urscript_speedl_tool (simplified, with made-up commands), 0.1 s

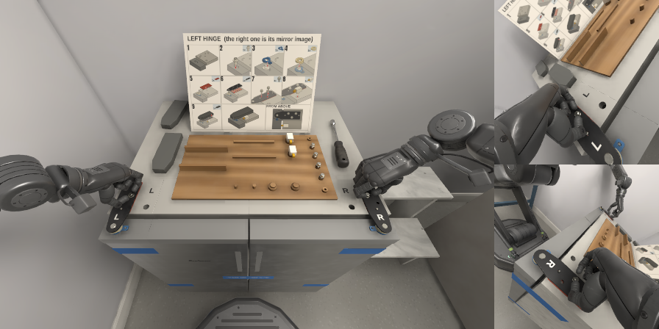R 317 458 283, -4 100 -2, -98 -4 -20, 7, tips 17 31 106, 18 63 108, 6 43 74, -10 40 66, -21 40 59. L -310 458 284, 1 100 3, -42 3 -91, 7, tips 18 -31 107, 18 -62 108, 7 -44 74, -10 -41 66, -21 -40 59. Base. Head 0 43. Camera 465, 0 76 65, 100 0 0

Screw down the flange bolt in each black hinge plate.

right: speedl(in_tool([0.002, 0.005, 0.000, 0.01, 0.06, -1.31]), a=5)
right: rq_move(239)
right: set_thumb([0.001, 0.011, -0.001])
right: set_index([0.000, -0.009, 0.001])
right: set_middle([0.000, 0.000, 0.000])
right: set_ring([0.000, 0.000, 0.000])
right: set_little([0.000, 0.000, 0.000])
left: speedl(in_tool([-0.005, 0.006, 0.005, -0.01, -0.04, -1.27]), a=5)
left: rq_move(242)
left: set_thumb([0.000, -0.026, 0.000])
left: set_index([0.003, 0.024, 0.000])
left: set_middle([0.000, 0.000, 0.000])
left: set_ring([0.000, 0.000, 0.000])
left: set_little([0.000, 0.000, 0.000])
set_base([0.000, 0.000, 0.00])
set_head([0.00, 0.00])
